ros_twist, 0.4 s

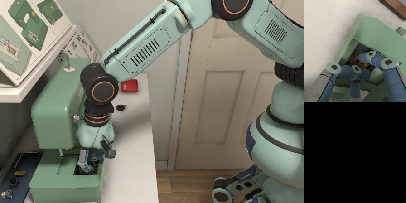R 500 370 75, 12 4 -99, 93 33 13, 19, tips 0 19 122, 14 7 146, -14 8 146. Base. Camera 226 793 576, 22 -83 -52, -96 -29 5

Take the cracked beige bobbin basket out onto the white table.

twist: {linear: {x: 0.000, y: -0.001, z: 0.004}, angular: {x: 0.00, y: 0.00, z: 0.00}}
gripper: {position: 0.020}
thumb: {thumb_x: 0.000, thumb_y: 0.000, thumb_z: 0.000}
index: {index_x: 0.002, index_y: 0.003, index_z: 0.002}
middle: {middle_x: -0.003, middle_y: 0.002, middle_z: 0.002}
cmd_vel: {linear: {x: 0.000, y: 0.000}, angular: {z: 0.000}}
